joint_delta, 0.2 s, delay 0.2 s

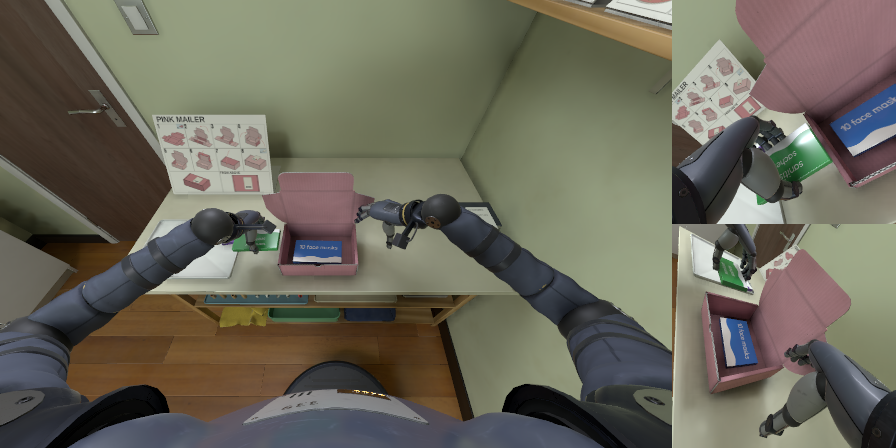R joints 34 43 -46 114 51 -58 6, 506 -109 926, 10 10 -99, 69 71 14, 96, tips 15 -12 123, 21 106 124, 4 106 125, -12 106 122, -28 105 102. L joints 29 51 -45 120 27 -76 53, 499 228 902, 0 0 -100, -100 0 0, 64, tips 15 -7 124, 21 -85 125, 4 -86 125, -12 -86 122, -27 -82 110. Torso joints 744. Base. Head 0 52. Camera 125 0 1449, 62 0 -79, 0 -100 0

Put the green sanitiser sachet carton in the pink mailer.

R499500500500500501499500t500500500i500500500m500499500r500501500l501499500 L554333424473405383544485t501470496i500518498m500507499r501504500l500500500 B500500500 E500500
